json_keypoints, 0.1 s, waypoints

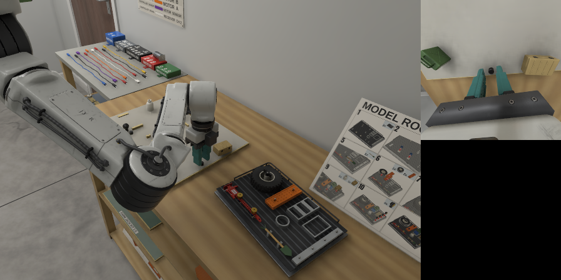R 739 -126 39, -1 0 -100, 100 8 -1, 26. Base. Camera 270 -661 649, 55 58 -60, 74 -67 3
{"arm": {"points": [739.8, -126.8, 158.6, 715.9, -128.4, 38.8, 761.9, -124.6, 38.5]}, "base": [0.0, 0.0, 0.000]}

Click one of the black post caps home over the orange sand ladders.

{"arm": {"points": [739.5, -126.0, 149.0, 716.2, -127.9, 29.0, 762.3, -124.6, 29.0]}, "base": [-0.2, 0.6, 0.000]}
